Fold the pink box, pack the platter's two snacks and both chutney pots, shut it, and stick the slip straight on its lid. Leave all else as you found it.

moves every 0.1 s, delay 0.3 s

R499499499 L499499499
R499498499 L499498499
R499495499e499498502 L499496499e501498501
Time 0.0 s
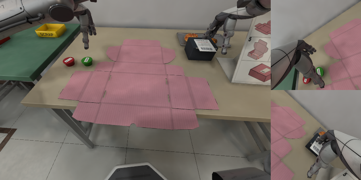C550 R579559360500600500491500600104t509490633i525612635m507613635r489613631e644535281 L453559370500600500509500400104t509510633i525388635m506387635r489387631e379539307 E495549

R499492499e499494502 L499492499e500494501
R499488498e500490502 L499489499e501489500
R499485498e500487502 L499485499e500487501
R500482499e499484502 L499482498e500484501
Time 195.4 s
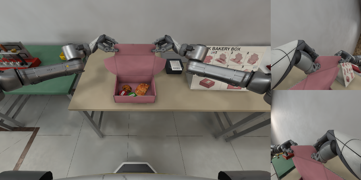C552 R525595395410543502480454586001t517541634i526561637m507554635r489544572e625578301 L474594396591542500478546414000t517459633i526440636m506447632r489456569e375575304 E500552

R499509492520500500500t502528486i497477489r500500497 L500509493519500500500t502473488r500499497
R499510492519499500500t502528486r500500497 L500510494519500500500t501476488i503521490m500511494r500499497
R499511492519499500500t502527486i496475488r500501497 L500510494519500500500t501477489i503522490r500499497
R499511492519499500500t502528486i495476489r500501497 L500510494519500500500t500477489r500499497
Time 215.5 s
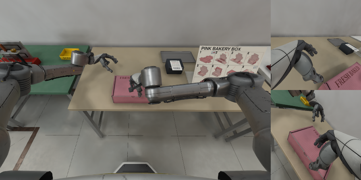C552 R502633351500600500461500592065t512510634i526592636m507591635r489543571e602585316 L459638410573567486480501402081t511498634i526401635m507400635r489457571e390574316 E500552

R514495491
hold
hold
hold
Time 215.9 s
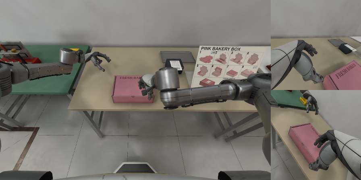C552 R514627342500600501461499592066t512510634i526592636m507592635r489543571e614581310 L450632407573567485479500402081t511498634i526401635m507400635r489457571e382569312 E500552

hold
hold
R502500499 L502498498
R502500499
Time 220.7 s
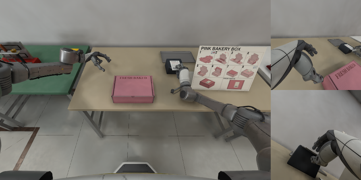C552 R580652414501544590501410544023t515531634i526570635m507570635r489543571e612609290 L450632406573567484479500402081t511498634i526401635m507400635r489457571e382569312 E500552

Rt500505498i500497499m500497499r500501498
Rt500500501i500498501m500498501r500501501
Rt500501501i500497501m500497501
Rt500500502i500497501m500497501
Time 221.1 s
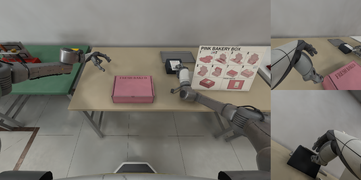C552 R580651414501544590501410544019t516534634i525568635m507569635r489543570e611609291 L450632406573567484479500402081t511498634i526401635m507400635r489457571e382569312 E500552

Rt501503501i500494500m500495500
Rt501505500i500493500m500495500
Rt501506500i500494500m500495500
Rt501506500i500494500m500495500
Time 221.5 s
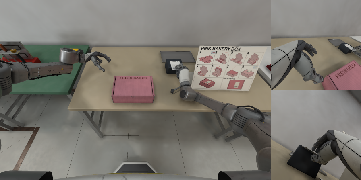C552 R580651414501544590501410544013t516536635i525564636m507565635r489544572e611609291 L450632406573567484479500402081t511498634i526401635m507400635r489457571e382569312 E500552

Rt501505500i500498499m500495500
Rt500502500i500497499m500497500
R500500500t501508497i499493497m500497498r500500499
Rt502515494i498492496m499494496r500500497
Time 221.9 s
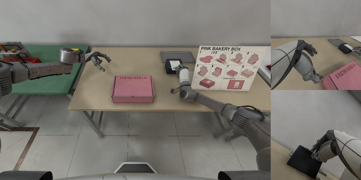C552 R580651414501544590501410544002t517541635i526559637m507559636r489544572e611609291 L450632406573567484479500402081t511498634i526401635m507400635r489457571e382569312 E500552

Rt502519492i498491496m499493495
Rt502518493r500500497
R500500499t502517493i498491496m500494497r500500497
R500496498t501517494i497491496r500500497
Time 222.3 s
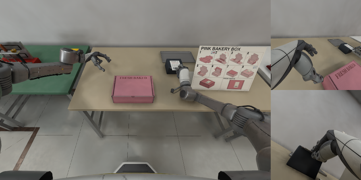C552 R580651415501543590501410543000t517542634i526556636m507557635r489544570e611609291 L450632406573567484479500402081t511498634i526401635m507400635r489457571e382569312 E500552

R500489497t501517494m500495498r500500497
R500483494t501517494i497492496r500501497
R500478490t501517493r500501497
R500474487t501516494i499494497r500501497
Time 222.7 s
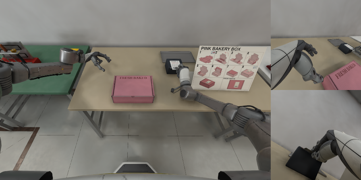C552 R580650414501543590501410543000t517543634i526555636m507556634r489544566e612609291 L450632406573567484479500402081t511498634i526401635m507400635r489457571e382569312 E500552

R500472485t501516494m499495497r500501497
R500469476t501516494e522490484
R499469466t501516494r500501498
R500467460t501516494i498495497
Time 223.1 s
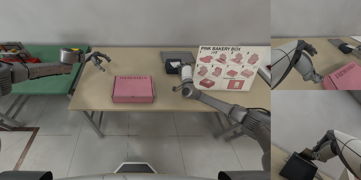C552 R580642411502544590501410544000t517543634i525554635m507556635r489545563e618607286 L450632406573567484479500402081t511498634i526401635m507400635r489457571e382569312 E500552

R500469460t501516494i498495497
R500481474t501516493i498495497
Rt501516493
R499499500t501516493
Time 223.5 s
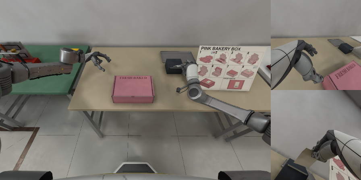C552 R580627396502544590501410544000t517543634i526554635m506557634r489546560e629603276 L450632406573567484479500402081t511498634i526401635m507400635r489457571e382569312 E500552

Rt501517494
R496499497t501517494
R479498488t500517494m500495498e493507503
R460497480t500517494e487516503
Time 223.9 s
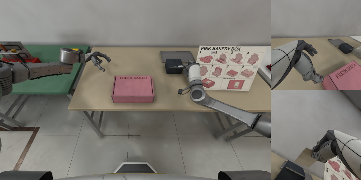C552 R580624392501544590501410544000t517543634i525553635m506556634r489546560e632601271 L450632406573567484479500402081t511498634i526401635m507400635r489457571e382569312 E500552

R450497477t500517494e481522503
R449497477t500517493e478524504
R450497477t500517493e476524505
R450498476t500517493e473525505
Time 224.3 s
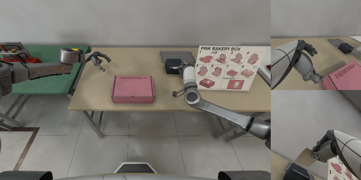C552 R568623387501544590501410544000t517543634i525554635m507557635r489546560e630604272 L450632406573567484479500402081t511498634i526401635m507400635r489457571e382569312 E500552

R450497476t500517493e470525505
R450497476t500517493e468524506
R451497477t500517494e466523506
R450497476t500517494e463523505
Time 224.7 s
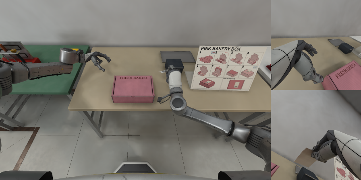C552 R546623377502544590501410544000t517543634i525554635m507557635r489546560e620615273 L450632406573567484479500402081t511498634i526401635m507400635r489457571e382569312 E500552

R451497476t500517494e460521505
R450498476t500517493e458520504
R450498479t500517493e456518505
R453501485t500517493e456515506
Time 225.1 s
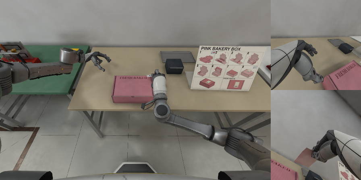C552 R525622367502544590501410544000t517543634i525554635m507557635r489546560e606625275 L450632406573567484479500402081t511498634i526401635m507400635r489457571e383569312 E500552

R467512507500500500500t499517494i499495498e467505511
R484520527t499517494e480497516
R496515523t499517494
R502505509t499517494i498496498
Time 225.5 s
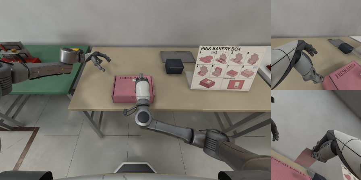C552 R504622361502543590501410543000t517543634i525554635m507557635r489546560e587633276 L450632406573567484479500402081t511498634i526401635m507400635r489457571e383569312 E500552

Rt499517493i498496498m499494497
Rt499517493i498496498
Rt499516493
Rt499516493
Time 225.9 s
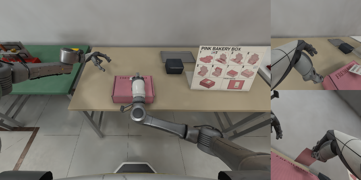C552 R501627368502544590501410544000t517543634i525554635m507557635r489546560e582633280 L450632406573567484479500402081t511498634i526401635m507400635r489457571e383569312 E500552

Rt499516493
R502499499t499517494i499495498
Rt499517494m500495498
Rt499517494
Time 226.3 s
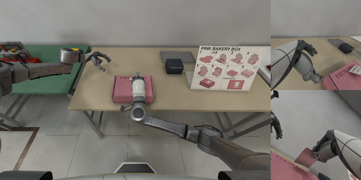C552 R502627368502544590501410544000t517543634i525554635m506556634r489546560e582633280 L450632406573567484479500402081t511498634i526401635m507400635r489457571e383569312 E500552

Rt499517494
Rt498517494m499495497
R502503500t498517494 L507497497502503502500t500499500
R502509502499501500500t498517494 L518495493505507506500t500494500i499502500m500503500r500500499
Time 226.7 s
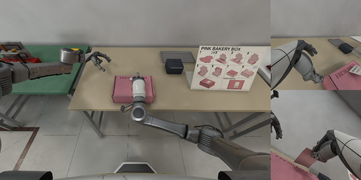C552 R502627368502544590501410544000t517543634i525554635m507557635r489546560e582633280 L450632406573567484479500402081t511498634i526401635m507400635r489457571e383569312 E500552

R502513500497501500500t498517493 L525494490507510509500t500498500i500501500m500501500r500500501
R502515494493501500500t498516493i499496498 L528493490508512510500t501496500i500505500m500505500r500500501
R502515491489501500500t498516493i499496498 L528493490508513510500t501495500i500505500m500505500r500500501
R501511493485500500500t498516494i499496498e497504494 L527494489508512509500i500505500m500505500
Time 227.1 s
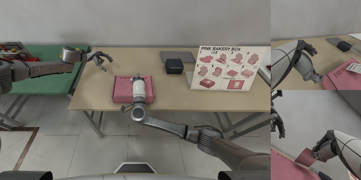C552 R502629369502544590501410544000t517543634i525554635m506557635r489546560e582633280 L453632405569570483474502403080t511497634i526401635m507400635r489457571e384567313 E500552

R501508496483500500500t498517494i499496498e496502498 L527494489508512509500t501495500i500505500m500505500
R501506497483500500500t498517494i499496498e494502499 L527493490508512510500t501496500i500505500m500505500
R500504499483500500500t498517494i499496498e492501501 L528493490507512510500t501495500i500505500m500505500
R500502500483500501500t497517494i499496498e491500505 L528494489507512509500t501496500i500505500m500505500
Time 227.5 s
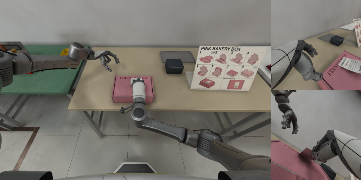C552 R502637366503560580501420560000t517543634i525554635m506557634r489546560e581635277 L465630401554582481455509411067t512490634i526407635m507406635r489457572e386562317 E500552

R501501501483500500500t497517494i499496498 L528494489508512509500t501496500i500505500m500505500
R501501502483500500500t497517493i499496498 L526494489508512510500t501496500i500505500m500505500
R500500503483500500500t497516493i499496498 L527493489507512510500t501496500i500505500m500505500
R500499503483500500500t497516493i499496498 L527494489507512510500i500505500m500505500
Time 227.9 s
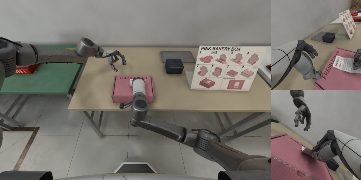C552 R502640366502579562502438578000t517543634i525554636m506557634r489546560e578636277 L476628396538591483438511422056t513485634i526413635m507413635r489457572e392555321 E500552

R501499502487500500500t497516494 L528494489508512509500t501497501i500505500m500505500
R501499500494500500500t497516494 L528495488508512509500t500497501i500504500m500505500
Rt497516494 L527495488507512510500t501496500i500505500m500505500
Rt497517494 L527494488508512510500t501495500i500504500m500505500
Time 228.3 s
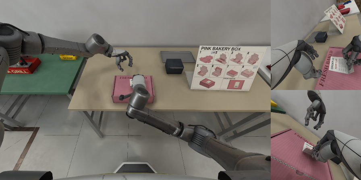C552 R502641366502591540502460591000t517543634i526554636m506557634r489546560e573635281 L487626392521597489424510436046t513481634i526419635m506419635r489457572e400546326 E500552

Rt497517494 L525503488507511509500t501495500i500505500m500505500
Rt497517494 L521517489506509507500t501496500
Rt496517493 L513520493504506505500t501496500
Rt496516493 L505511496t500496499i500502499m500502499r500500499
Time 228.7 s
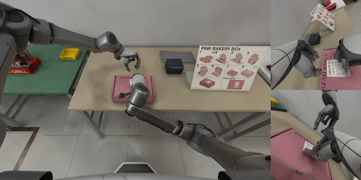C552 R502641366502593538502462593000t517543634i526554636m506557634r489546560e572634282 L498625388507600498413505452035t514476634i526425635m506425635r489457572e411537329 E500552

Rt496516493 Lt500499500i500501500m501500500
Rt496517493 Lt500499500i500499500
Rt496517494m500495498 Li500499500
Rt496517494 L501499499
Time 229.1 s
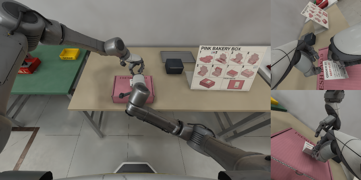C552 R502641366502593538502462593000t517543634i526554636m506557634r489546560e572634282 L502631386500600502409501458026t515471634i526428635m506428635r489457571e418538331 E500552

Rt496517494 Lm499500500
R500499499t496517493 L500500499
Rt496517493 L500500499
R500499498t496517493
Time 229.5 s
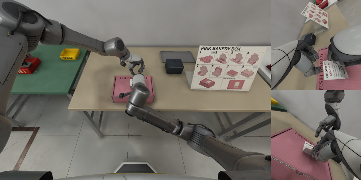C552 R502641366502593538502462593000t517543634i526554636m507557635r489546560e572634282 L502631386501600502409502458027t515471634i526428635m507428635r489457571e418538332 E500552

Rt496516493
Rt496516493
Rt496516494
R499499499499502500500t496517494
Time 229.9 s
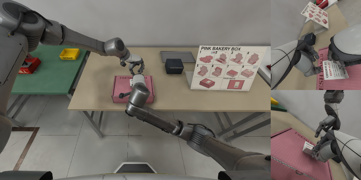C552 R502641366502593538502462593000t517544634i526554636m507557635r489546560e572634282 L502632386501600502409502458027t515471634i526428635m506428635r489457571e418538332 E500552

R498499499499504500500t495517494
R498498499500505500500t495517493
R498498499501505500500t495517493e493498503
R499499499500505500500t495517493
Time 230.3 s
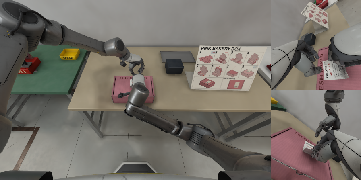C552 R502641366503593537504463593000t517543634i526554636m507557635r489546560e571634282 L502632386501600502409502458027t515471634i526428635m506428635r489457571e418538332 E500552

R499499499500504500500t495516493
Rt495516493i499497498
R499499498500501500500t495517493
Rt495517494
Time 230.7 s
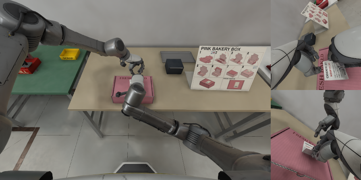C552 R501641366506593537510463592000t517543634i526554635m507558635r489546560e568634282 L502632386501600502409502458027t515471634i526428635m506428635r489457571e418538332 E500552

R500499499t495517494
Rt495517494
Rt495517493 L497499499
Rt495517493 L482500497500501500500
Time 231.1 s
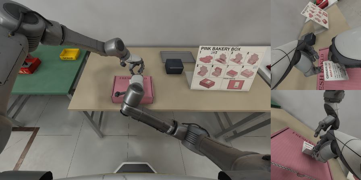C552 R501641366507593537511463592000t517543634i526553635m507558635r489546560e566634282 L502632386501600502409502458027t515471634i526428635m506428635r489457571e418538332 E500552

Rt495517493 L465502494
Rt495516493 L455505493500501500500
Rt495516493 L456508492
Rt494517494 L466513493500501500500
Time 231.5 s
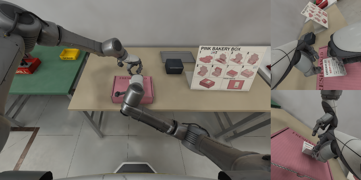C552 R501641366506593537511463592000t517543634i526553635m507558635r489546560e566634282 L497632385501600502409502459027t515471634i526428635m506428635r489457571e415538331 E500552

Rt494517494i499498499 L477518494
Rt494517494 L486521494
Rt494517493 L491520495
Rt494516493m500493496 L495516497
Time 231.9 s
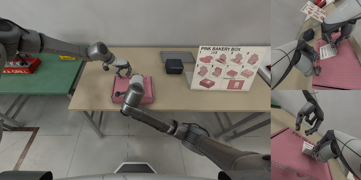C552 R501641366507593537511463592000t517543634i526553635m507558635r489546560e567634283 L480637383501600503408502460027t515471634i526428635m506428635r489457571e401542326 E500552

Rt494516493 L499511498
R501498500501500500500t494516493 L501505499
R501497501502500500500t494517493m499494497
R501496501503500500500t494517494
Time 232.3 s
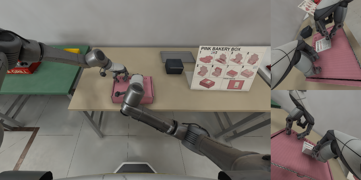C552 R501641366507593537511463592000t517543634i525554635m507557635r489546560e567634283 L476645382501600503408502460027t515471634i526428635m506428635r489457571e397549324 E500552

R501496501t494517494
R501497501502500500500t494516494
R501497501502500500500t494516493i499497498
R501497501502500500500t494516493
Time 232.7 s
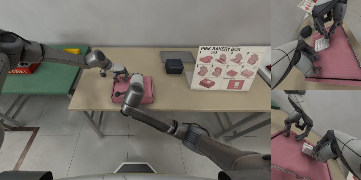C552 R501640367507592540511460591000t517544634i525554635m507557635r489546560e567634283 L476646382501600503408502460027t515471634i526428635m506428635r489457571e398550325 E500552

Rt494516493
Rt494516493
Rt494516494
R500500499t494516494 L501500499
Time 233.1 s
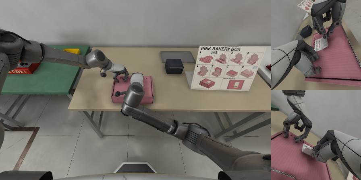C552 R501639368507591542511458590000t517544633i525554636m507557634r489546560e567634283 L476646382501600502408502460027t515471634i526428635m506428635r489457571e398550325 E500552

R500500498499501500500t494516494 L502494499
R500501497498501500500t494516494 L504486499t500500501
R500501497498501501500t494516494 L514476502
R500500497498501501500t494516494 L525470505e517485508
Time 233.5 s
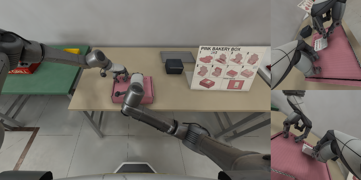C552 R501639368507591542511458590000t517543634i525554636m507557634r489546560e567634283 L476646382501600502408501460027t515471634i526428635m506428635r489457571e398550325 E500552

R501500497498501500500t494516494 L535474506t500500499e525489511
R500501497498501500500t494516494 L540483506t500500499e533490513
R500501498498500500500t494516494 L543490504e536494513
Rt494516494 L541492503
